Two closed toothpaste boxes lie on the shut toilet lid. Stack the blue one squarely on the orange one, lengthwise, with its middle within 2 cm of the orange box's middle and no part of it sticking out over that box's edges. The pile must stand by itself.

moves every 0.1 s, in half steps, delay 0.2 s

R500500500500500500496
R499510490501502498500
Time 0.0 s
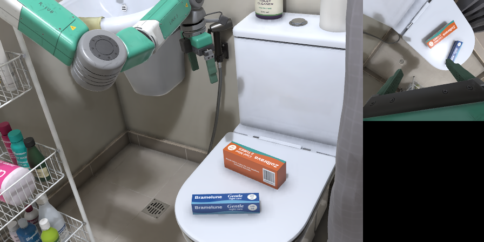C532 R500637525510599496542492409110e446586455

R496524472500504496497
R492544448500508493500
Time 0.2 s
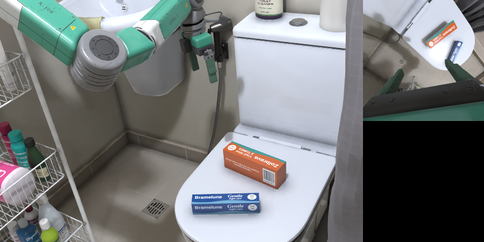C532 R500637525510599497542492409106e446586455

R490560428502514489497
R489570414504518486500
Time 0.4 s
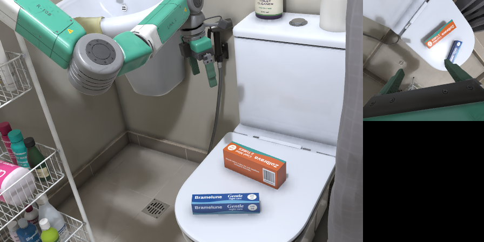C532 R499639523512599497541492409103e444587453

R488572411503520483496
R491574415504522481500
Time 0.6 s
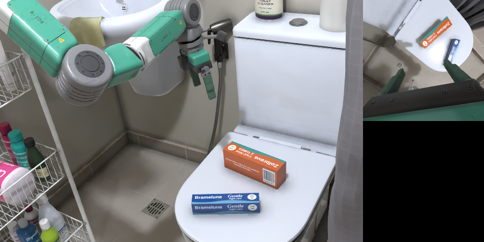C532 R498647514516599497534491407100e438590449

R492574416504522481497
R494574414505522480500
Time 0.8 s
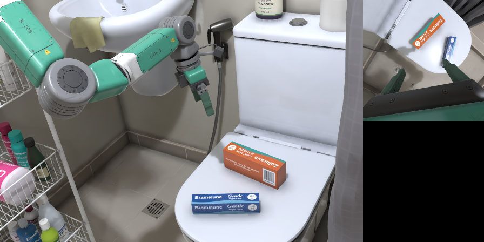C532 R497653507520598497529491405096e429594443

R494574417505522480496
R496576418507522481500
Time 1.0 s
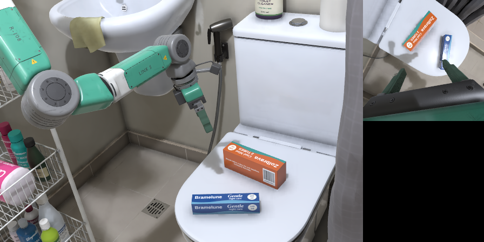C532 R496662496528596496519491402093e421597439

R498580419507522481500
R503580422509520482500
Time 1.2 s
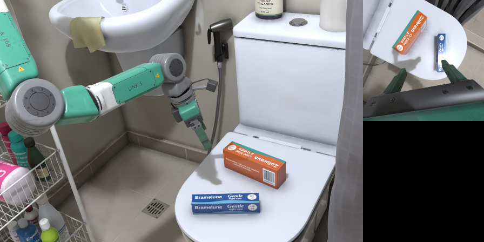C532 R496670488534594496511492401089e413599436

R506584429508518484500e454518507
R511580439507516485500e470520519
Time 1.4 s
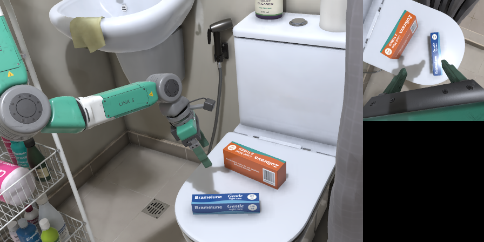C532 R496678480540592496503494400089e406601434

R515572455505512489500e489518526
R518556474505508491500
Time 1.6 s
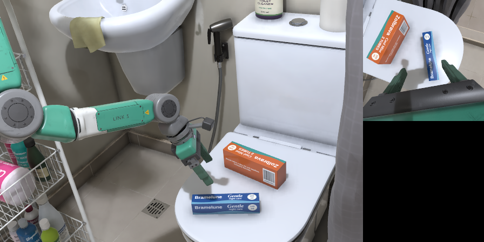C532 R496684474543590496498497400089e401602435

R517538487503506495500
R510522495
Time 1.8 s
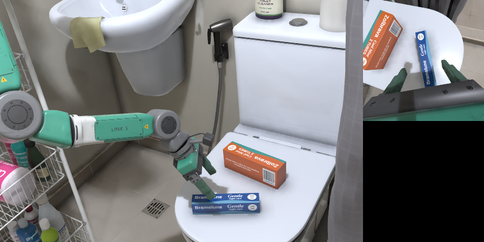C532 R498693468547588496492499400089e400604437

hold
hold
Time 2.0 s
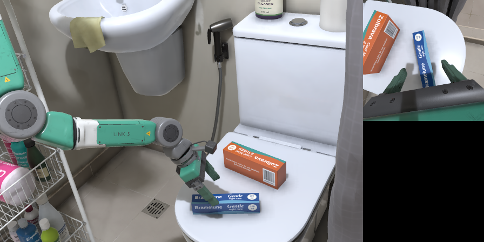C532 R499696468549587496491500400089e401605439

hold
hold
